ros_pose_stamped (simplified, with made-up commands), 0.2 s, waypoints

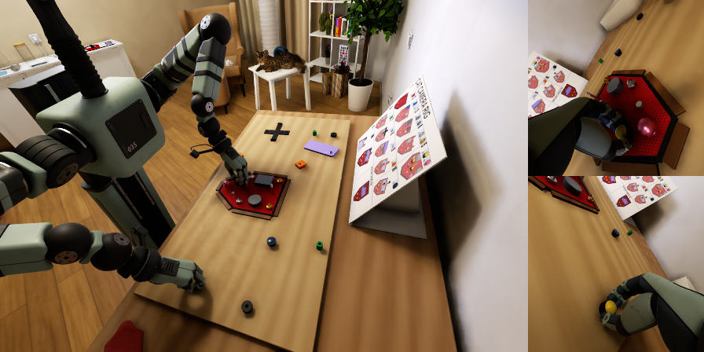R 427 -292 28, -1 0 -100, 94 34 -1, 16, tips 13 26 104, 19 55 105, 5 54 104, -8 36 47. L 398 66 31, 2 -2 -100, -94 34 -2, 17, tips 12 -23 104, 20 -54 105, 5 -53 104, -9 -36 47. Base. Camera 743 -467 590, -32 68 -66, 94 33 -11
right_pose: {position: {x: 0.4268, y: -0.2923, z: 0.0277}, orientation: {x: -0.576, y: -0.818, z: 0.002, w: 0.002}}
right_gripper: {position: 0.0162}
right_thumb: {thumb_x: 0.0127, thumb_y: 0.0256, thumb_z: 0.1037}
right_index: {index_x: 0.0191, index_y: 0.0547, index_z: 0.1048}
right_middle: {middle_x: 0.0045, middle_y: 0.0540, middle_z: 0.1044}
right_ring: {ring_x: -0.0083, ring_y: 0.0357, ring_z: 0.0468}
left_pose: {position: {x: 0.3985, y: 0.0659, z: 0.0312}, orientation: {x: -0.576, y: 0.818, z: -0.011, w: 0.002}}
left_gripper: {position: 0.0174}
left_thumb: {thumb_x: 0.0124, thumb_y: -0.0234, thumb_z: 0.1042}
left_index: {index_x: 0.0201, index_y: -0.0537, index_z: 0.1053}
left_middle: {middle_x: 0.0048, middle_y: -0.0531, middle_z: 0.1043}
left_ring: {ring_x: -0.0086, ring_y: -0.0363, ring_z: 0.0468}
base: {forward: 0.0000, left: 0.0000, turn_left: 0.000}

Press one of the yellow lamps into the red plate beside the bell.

right_pose: {position: {x: 0.4268, y: -0.2922, z: 0.0281}, orientation: {x: -0.576, y: -0.818, z: 0.002, w: 0.002}}
right_gripper: {position: 0.0012}
right_thumb: {thumb_x: 0.0151, thumb_y: 0.0468, thumb_z: 0.0956}
right_index: {index_x: 0.0176, index_y: 0.0424, index_z: 0.1007}
right_middle: {middle_x: 0.0045, middle_y: 0.0443, middle_z: 0.1004}
right_ring: {ring_x: -0.0083, ring_y: 0.0358, ring_z: 0.0468}
left_pose: {position: {x: 0.3983, y: 0.0663, z: 0.0333}, orientation: {x: -0.576, y: 0.818, z: -0.010, w: 0.002}}
left_gripper: {position: 0.0180}
left_thumb: {thumb_x: 0.0123, thumb_y: -0.0233, thumb_z: 0.1043}
left_index: {index_x: 0.0198, index_y: -0.0539, index_z: 0.1051}
left_middle: {middle_x: 0.0051, middle_y: -0.0536, middle_z: 0.1041}
left_ring: {ring_x: -0.0086, ring_y: -0.0356, ring_z: 0.0469}
base: {forward: 0.0001, left: 0.0000, turn_left: 0.000}
